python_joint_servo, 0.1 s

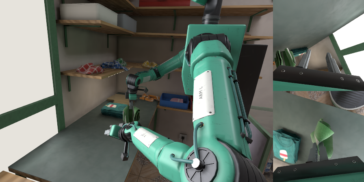R joints 54 30 -82 114 49 -102 51, 463 -110 979, 11 -19 -97, -46 86 -22, 7. L joints -8 63 -41 125 -18 -21 28, 439 235 966, 74 -47 -48, 67 55 50, 46. Torso joints 824. Base. Camera 141 830 1387, 28 -92 -28, -95 -30 5
right.servo_j([0.944, 0.525, -1.429, 1.986, 0.857, -1.786, 0.894])
right.gripper.move(0.007)
left.servo_j([-0.135, 1.102, -0.712, 2.187, -0.308, -0.375, 0.493])
left.gripper.move(0.046)
torso.move(0.824)
base.move(0.000, 0.000, 0.000)

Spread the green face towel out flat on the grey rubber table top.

right.servo_j([0.909, 0.547, -1.388, 1.987, 0.869, -1.781, 0.983])
right.gripper.move(0.006)
base.move(0.000, 0.000, 0.001)
